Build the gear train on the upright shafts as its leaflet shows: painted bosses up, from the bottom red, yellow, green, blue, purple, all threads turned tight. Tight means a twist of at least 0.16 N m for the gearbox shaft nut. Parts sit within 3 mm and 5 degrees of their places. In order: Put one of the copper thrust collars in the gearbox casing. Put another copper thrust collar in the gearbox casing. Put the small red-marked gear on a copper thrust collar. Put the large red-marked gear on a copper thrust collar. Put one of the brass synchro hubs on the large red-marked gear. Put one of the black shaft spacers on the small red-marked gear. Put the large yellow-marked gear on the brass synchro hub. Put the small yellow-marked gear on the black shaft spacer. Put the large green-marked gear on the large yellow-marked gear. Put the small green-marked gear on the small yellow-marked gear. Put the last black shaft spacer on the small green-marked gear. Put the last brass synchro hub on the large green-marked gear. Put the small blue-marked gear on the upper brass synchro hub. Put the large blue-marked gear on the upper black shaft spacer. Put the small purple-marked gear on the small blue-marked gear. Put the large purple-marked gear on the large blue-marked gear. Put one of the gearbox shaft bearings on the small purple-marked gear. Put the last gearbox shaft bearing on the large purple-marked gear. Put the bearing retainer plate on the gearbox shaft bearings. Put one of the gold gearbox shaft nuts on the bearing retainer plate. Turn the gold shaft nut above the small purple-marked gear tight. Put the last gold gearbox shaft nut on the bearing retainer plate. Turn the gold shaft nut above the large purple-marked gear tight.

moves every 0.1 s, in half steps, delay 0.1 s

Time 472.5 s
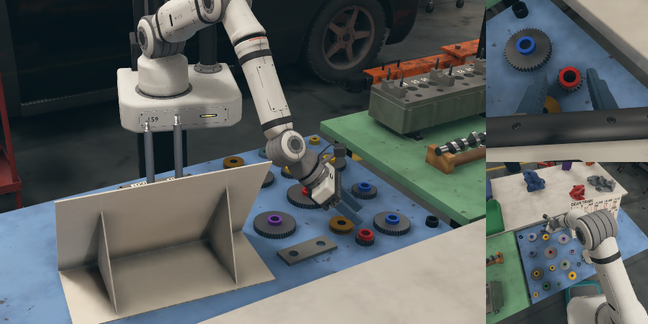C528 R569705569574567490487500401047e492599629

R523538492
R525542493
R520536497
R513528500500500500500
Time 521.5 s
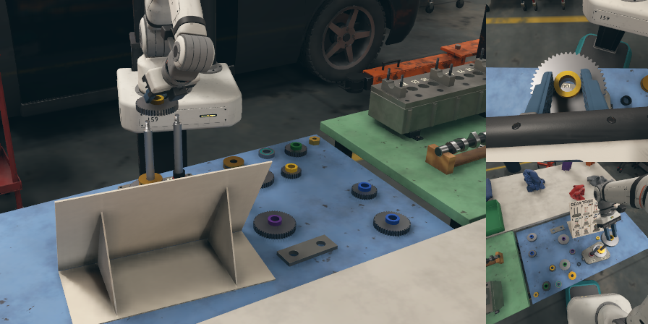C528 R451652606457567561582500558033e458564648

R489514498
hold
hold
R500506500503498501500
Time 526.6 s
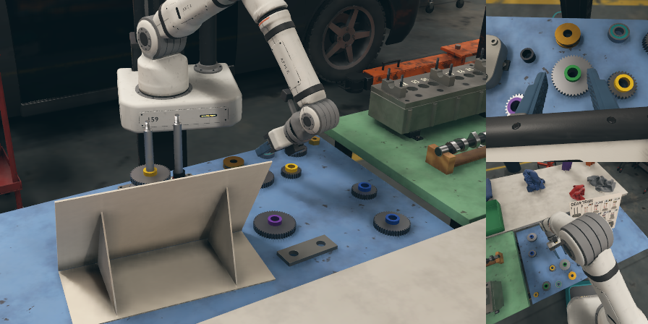C528 R521694628454567559579500561048e501590642

R584536558
R561540549
R533538535
R512532523
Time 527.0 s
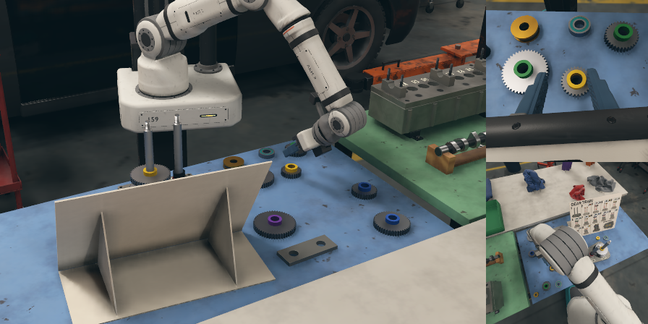C528 R537702640454567559579500561048e512597648

R504518511
hold
hold
hold
R494520506
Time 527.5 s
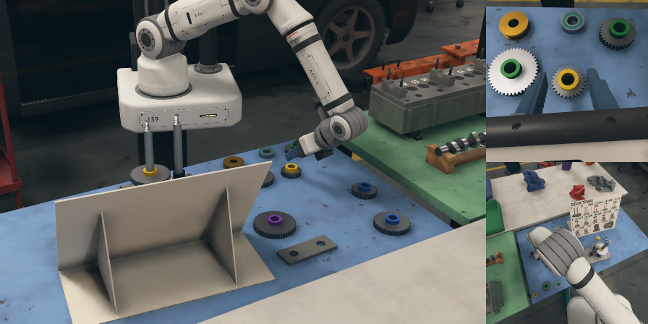C528 R538705643455567559579500561048e514599649

R488538515
R489542517500498500500
R490536514
R491528510
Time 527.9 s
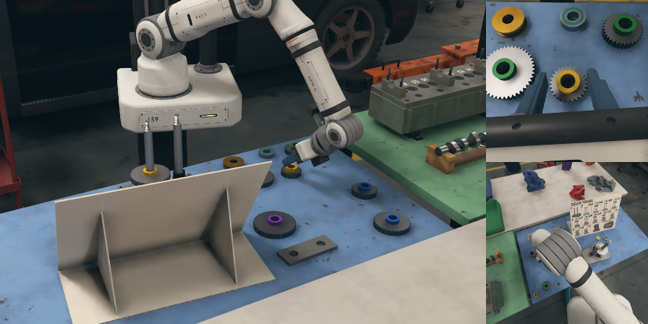C528 R536712645455567559579500561048e516602648

R494518506
R497508503
hold
hold
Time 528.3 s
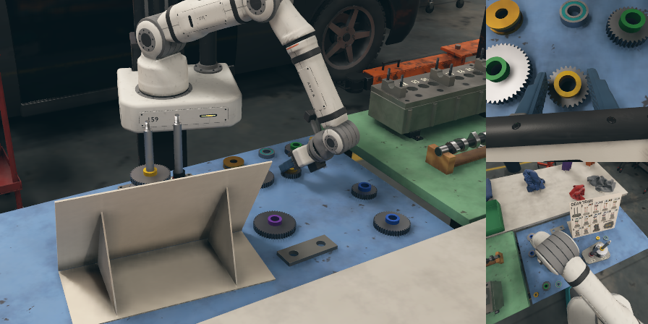C528 R535716647454567559579500562048e517604648

R500500500500500500469
hold
hold
hold
hold
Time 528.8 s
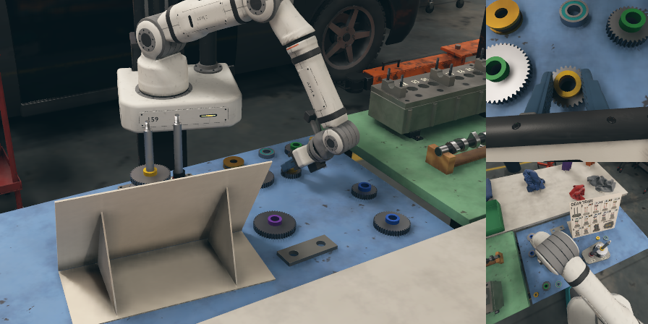C528 R535716646454567559579500561032e517604648

hold
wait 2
R501482497
R498462494
R480438484
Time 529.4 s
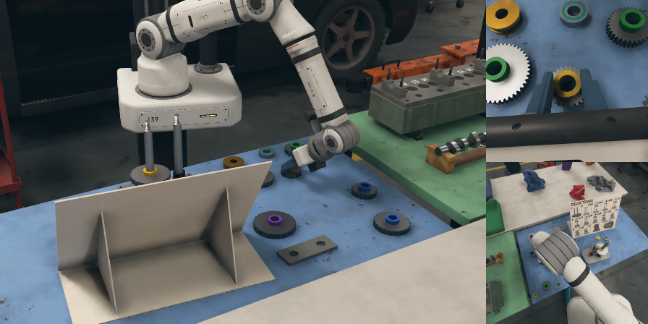C528 R535715646454567559579500562032e516603648

R459422474
R441414465
R428412464
R424412463
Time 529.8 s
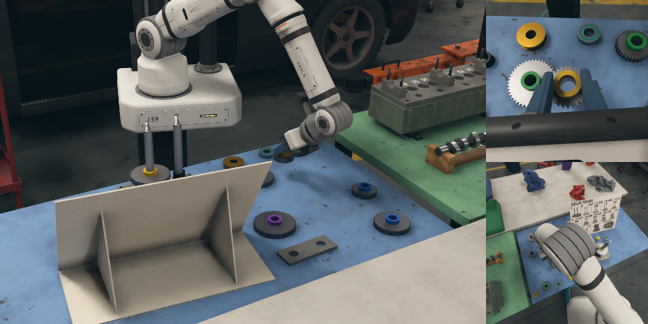C528 R527700641455567559579499561032e508591648

R421412462501500502500
R419412463
R419412463
R418414465
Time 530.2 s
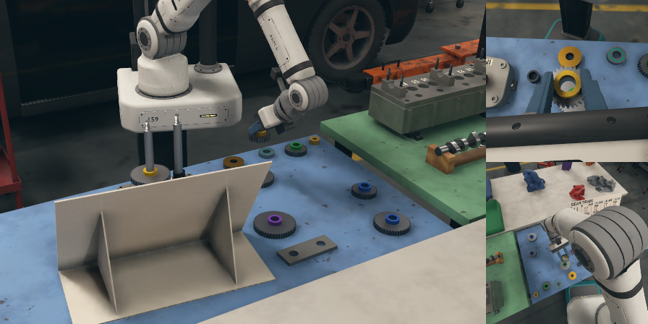C528 R510681632455567559579499561032e493577649

R415416464501500502500
R413420463
R409424464
R402434462
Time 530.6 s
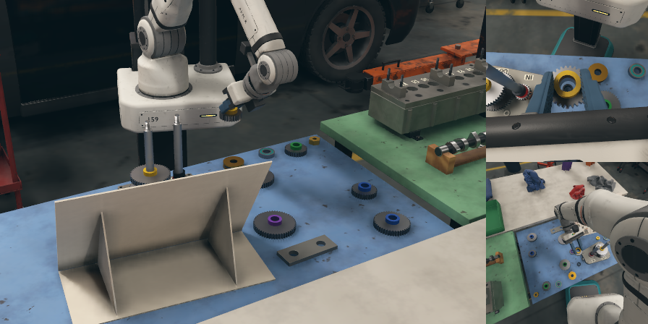C528 R494665625455567559579500561032e479567652

R400448463
R408474466
R421498475
R446516485
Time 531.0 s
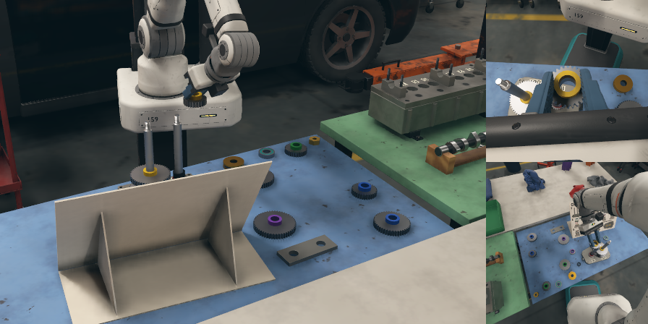C528 R471652616455567559580499561032e467562654

R470524493
R489518498500500500500
hold
hold
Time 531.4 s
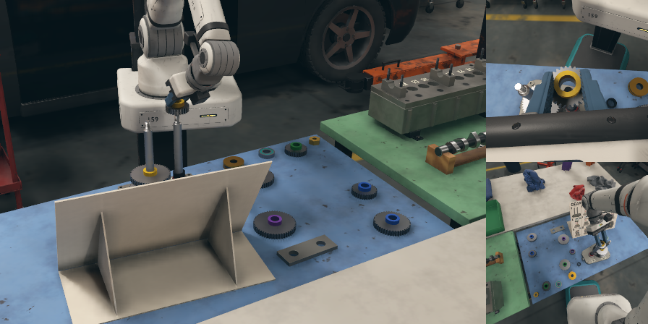C528 R463656614455567559579500561032e464563651

R500498500
R500500500
R498508501
R499518503
R501526502
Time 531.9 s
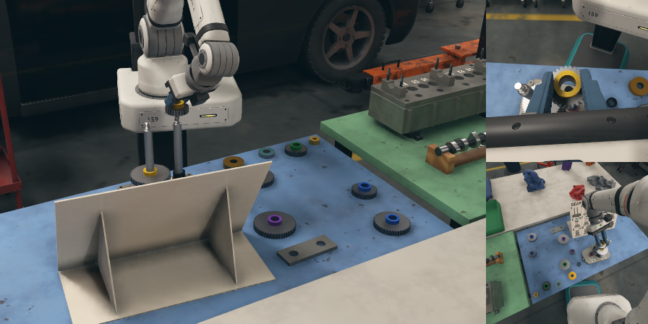C528 R463657614455567559579500561032e464563651

R500530500
R500530500
R500532500
R500540500
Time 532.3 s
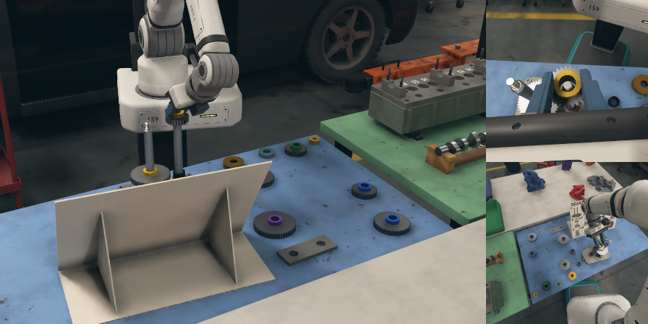C528 R463663614455567559580500561032e465566648

R500550500
R500566500
R500578500
R500584500
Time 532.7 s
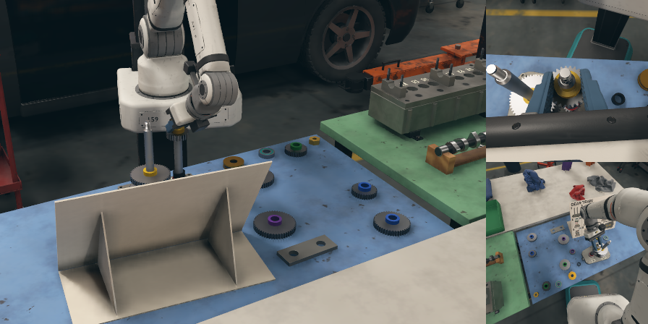C528 R463675614455567559580500561032e467571642

R500582500
R500566500
R502548499
R500532500
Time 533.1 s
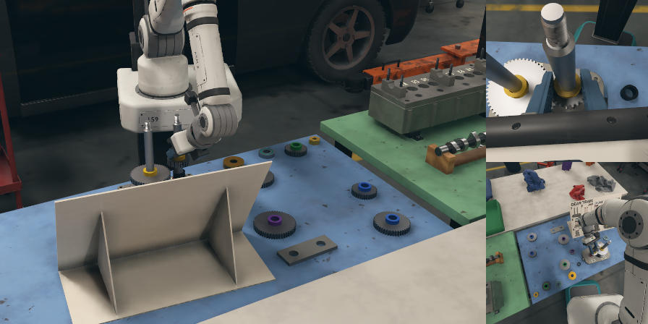C528 R463692614455566560580500561032e470580634

R500520500
hold
hold
R500500500500500500500
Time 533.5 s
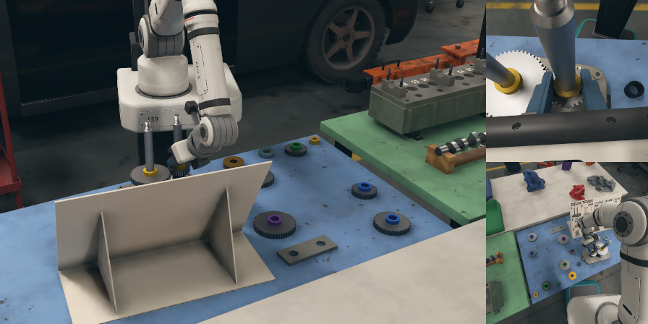C528 R463697614455567560580500561032e471583631

hold
hold
hold
R500498500
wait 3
R500498500500500500510
R500500500
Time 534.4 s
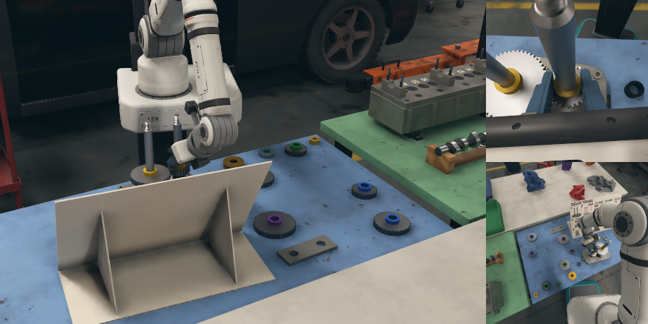C528 R463697614455567559580500561032e471583631

hold
hold
hold
hold
R509492490
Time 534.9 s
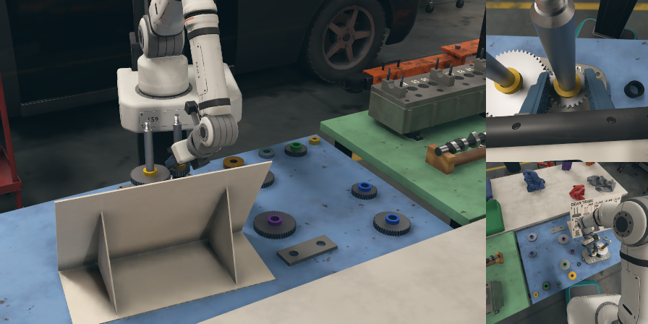C528 R463697614455567559580500561042e471583631

R521484480
R544478480
R570478488
R596486507
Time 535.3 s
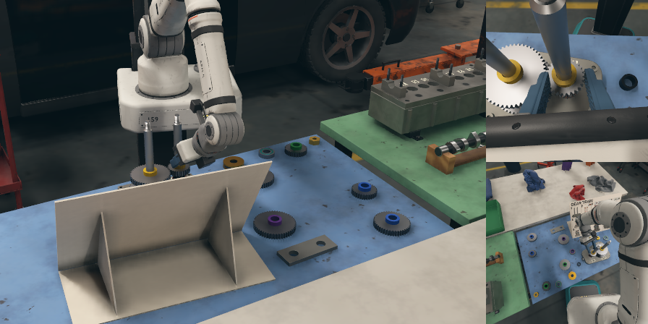C528 R468694611455567559580500561042e473583632

R608496524500498500506
R611504540
R610510548
R605522557
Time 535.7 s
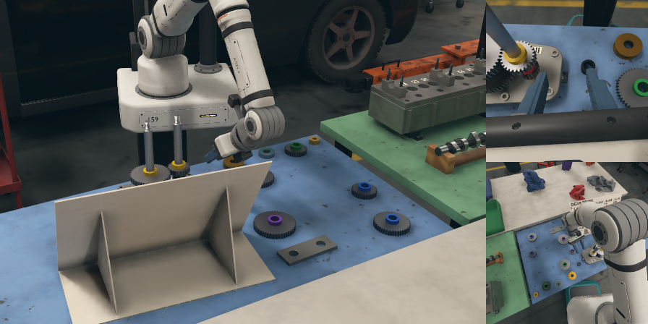C528 R490693616454567559579500562048e485585636

R597532559
R579538555
R557542548
R533540535
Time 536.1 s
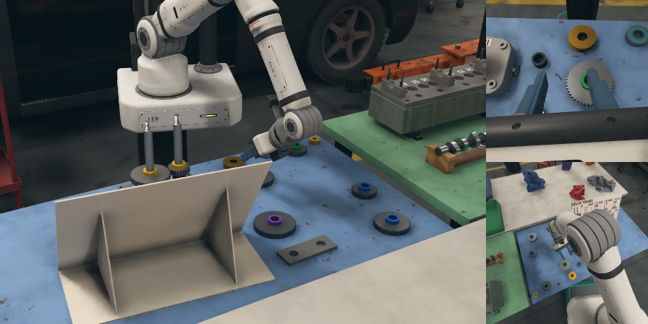C528 R511699628454566559579500562048e499590641

R514532523
R501518510
hold
hold
